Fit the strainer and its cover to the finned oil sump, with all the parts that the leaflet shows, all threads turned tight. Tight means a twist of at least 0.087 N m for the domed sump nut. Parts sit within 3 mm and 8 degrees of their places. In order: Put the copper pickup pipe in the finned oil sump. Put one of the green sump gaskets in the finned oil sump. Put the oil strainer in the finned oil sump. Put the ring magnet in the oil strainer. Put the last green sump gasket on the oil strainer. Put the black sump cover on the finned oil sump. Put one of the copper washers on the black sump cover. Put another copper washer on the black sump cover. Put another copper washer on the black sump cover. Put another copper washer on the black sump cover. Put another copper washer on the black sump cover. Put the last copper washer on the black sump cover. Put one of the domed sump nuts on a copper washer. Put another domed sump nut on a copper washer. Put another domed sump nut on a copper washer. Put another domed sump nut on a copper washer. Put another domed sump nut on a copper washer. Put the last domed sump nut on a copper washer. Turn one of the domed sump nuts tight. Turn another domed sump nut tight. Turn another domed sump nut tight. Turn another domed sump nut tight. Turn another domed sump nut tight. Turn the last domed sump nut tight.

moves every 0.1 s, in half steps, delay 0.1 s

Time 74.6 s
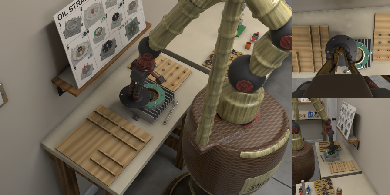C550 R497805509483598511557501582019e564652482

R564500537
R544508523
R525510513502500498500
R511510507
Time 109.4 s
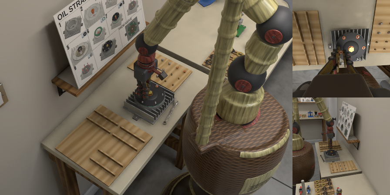C550 R502809508500600501558499581010e555650488

R497510494
R500506496
R502502498
R502500498
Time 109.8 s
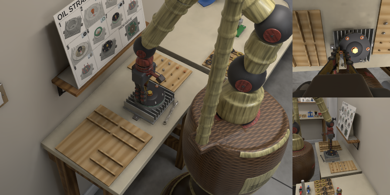C550 R501811507500600500558500581010e552652488

hold
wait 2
R502500500
R502504500
R502506500
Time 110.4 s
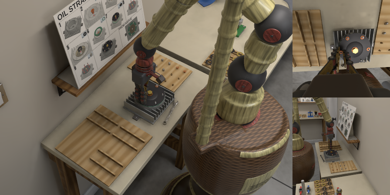C550 R501812507500600500558500581010e551652488

R500504498
hold
R502500498
R504500498
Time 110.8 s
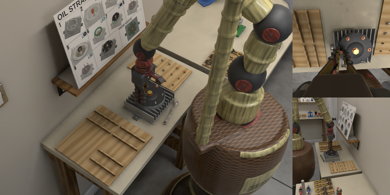C550 R501813507500600500558500581010e550653488

R506500499
hold
R504498500
R502498502
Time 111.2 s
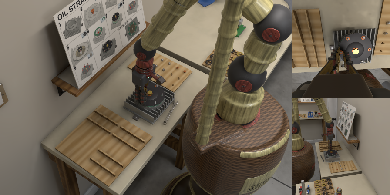C550 R501814507500600500558500581010e550653488

R500498502
R500498500
R502500498
hold
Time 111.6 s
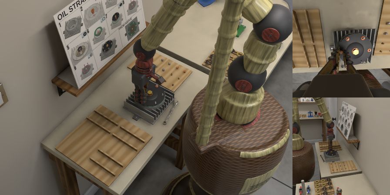C550 R501814507500600500558500581010e550653489

R504502498
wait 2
R502496498500500500505
hold
R502498500
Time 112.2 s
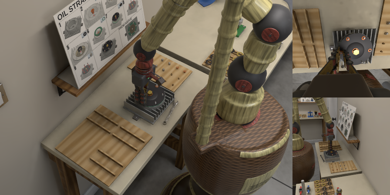C550 R501815507500600500558500581010e549653489

hold
hold
hold
R504494500
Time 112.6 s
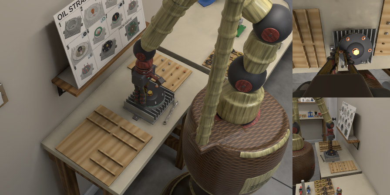C550 R501815507500600500558500581015e549653489

R504480500
R508466505500500500507
R523460529
R540466557
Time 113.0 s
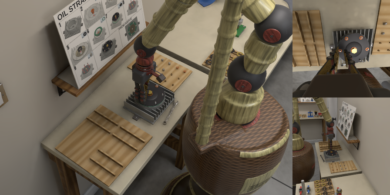C550 R502810508500600500558500581022e552651488

R552482576
R559498587
R561508589
R561512589
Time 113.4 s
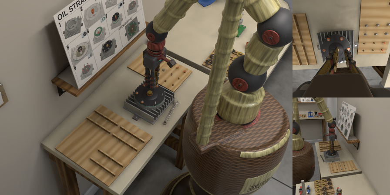C550 R513808525499600499558501581023e559649493

R561514587
R563516587
R563516589
R561518589
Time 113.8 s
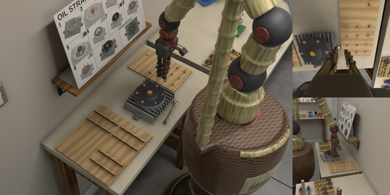C550 R526811544499600499558501581023e562651503

R559520587
R557524583
R549526568
R535526548
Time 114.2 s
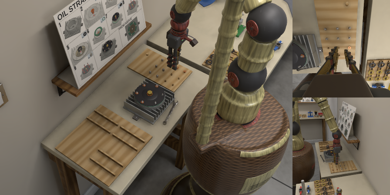C550 R538816562499600499559501581022e564656515

R521522528
R513518513
R506510505
R504506500
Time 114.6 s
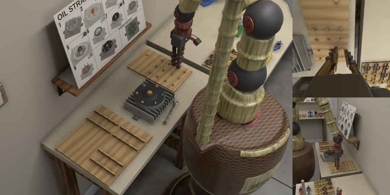C550 R542821568500600499558501581023e565660522

R502504500
hold
hold
hold
R504502498
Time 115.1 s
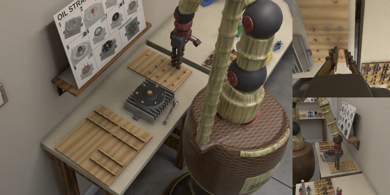C550 R542822568500600500558500581022e564661523

R504508500
R502514500
R502516500
R502514498
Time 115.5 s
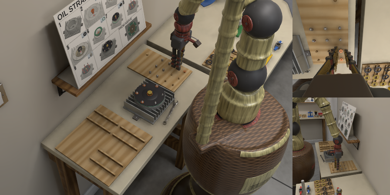C550 R542824568500600500558500581023e563662524

R502506500
R502500500
R502498498
R502498498500498500486
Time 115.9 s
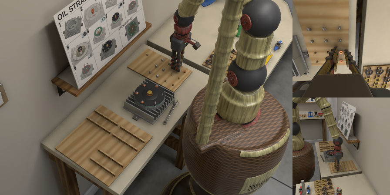C550 R542827568500600500558500581023e563664526

hold
hold
hold
hold
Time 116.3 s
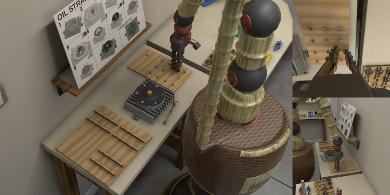C550 R542827568500600500558500582022e563664526

hold
hold
hold
hold
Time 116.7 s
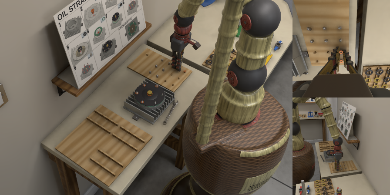C550 R542827568500600500558500582011e563664526

hold
R502480496
R499462490
R489448469
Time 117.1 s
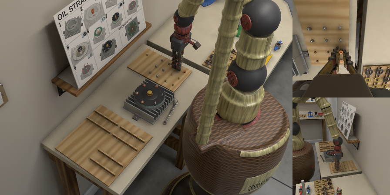C550 R542826568500600500558500582010e563663525

R478446443
R468452424
R465464414
R464474407
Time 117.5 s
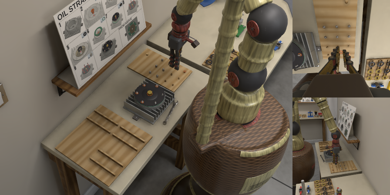C550 R537815557500600501558499582010e564654512

R462480407
R462484407
R462486405
R462488405
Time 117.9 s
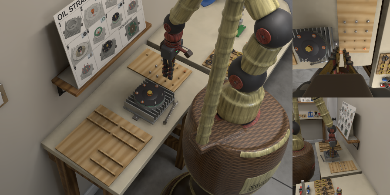C550 R529811538501600501558499582010e564650499

R462490405
R464494407
R465496414
R473500431
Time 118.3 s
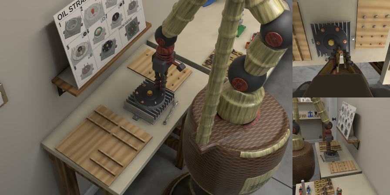C550 R520809518501600501558498582010e563648490

R481504450
R491510471
R496512485
R499508492
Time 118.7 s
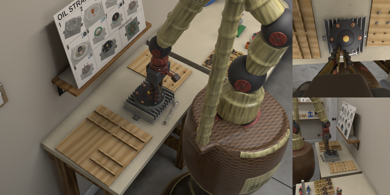C550 R515810507501600501558499582010e560648486

R500504496
R502502498
hold
hold
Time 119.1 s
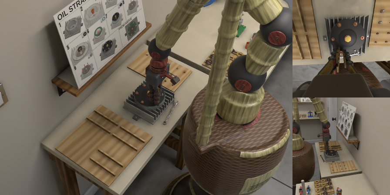C550 R515812505500600500558500582010e559649487

hold
R502500498
R502506498
R502506500
R502502500
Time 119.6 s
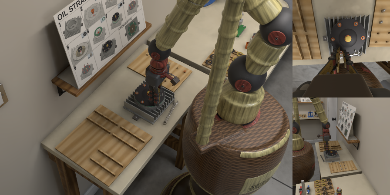C550 R515813505500600500558500582010e558650487

R502500498
R502500496
R502500496
R504500498
